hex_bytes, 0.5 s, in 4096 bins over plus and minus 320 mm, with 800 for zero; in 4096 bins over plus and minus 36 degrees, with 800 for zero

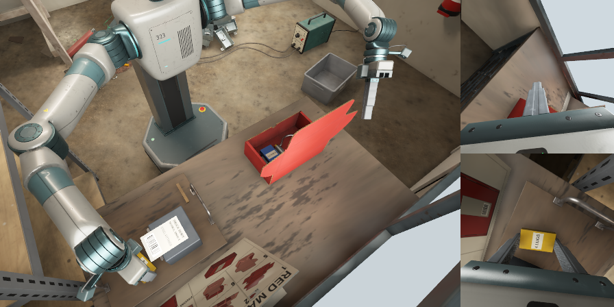R -257 785 90, 0 100 1, -79 0 61, 84. L 455 639 530, -2 71 -71, -2 -71 -71, 0. Base. Camera 811, 0 86 51, 100 0 0

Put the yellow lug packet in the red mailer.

83C80F68A808813801616800800800800800800FF7800800800
